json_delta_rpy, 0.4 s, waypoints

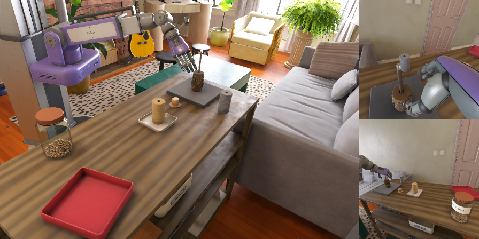R 720 -102 154, 47 20 -86, 40 -92 0, 65, tips 15 7 122, 21 88 123, 3 87 123, -13 88 119, -28 89 104. Base. Camera 841 -1162 568, -12 82 -56, 98 19 7

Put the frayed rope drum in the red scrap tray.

{"arm": {"position": {"x": -1.3, "y": 7.2, "z": -0.9}, "rotation": {"roll": 0.0, "pitch": -0.1, "yaw": -1.0}, "thumb": {"thumb_x": 0.0, "thumb_y": -0.2, "thumb_z": 0.0}, "index": {"index_x": -0.1, "index_y": 0.8, "index_z": 0.0}, "middle": {"middle_x": 0.0, "middle_y": 0.2, "middle_z": 0.0}, "ring": {"ring_x": 0.0, "ring_y": 0.2, "ring_z": 0.0}, "little": {"little_x": 0.0, "little_y": -0.7, "little_z": 0.1}}}
